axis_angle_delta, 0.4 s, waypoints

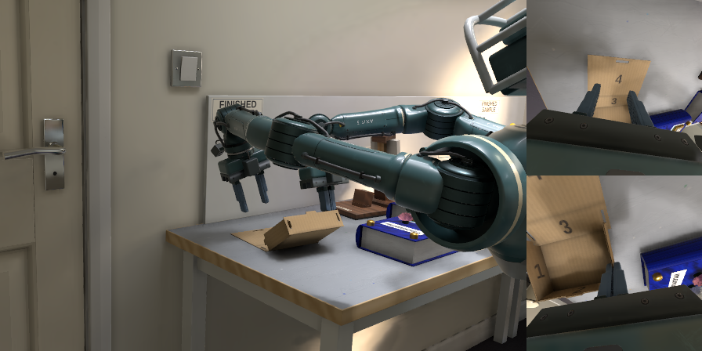R 454 66 72, -30 2 -95, -8 -100 1, 1. L 613 161 86, -11 -28 -95, -15 -94 30, 48. Base. Camera -401 1024 404, 74 -65 -19, -65 -76 5

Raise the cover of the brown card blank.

right position: -3.2 0.5 -0.4; rotation: -0.17 -0.99 0.03 1.6; gripper: 0.0
left position: 2.3 -1.1 -1.1; rotation: 0.80 -0.54 0.26 6.8; gripper: 9.4
base: 0.0 0.0 0.0
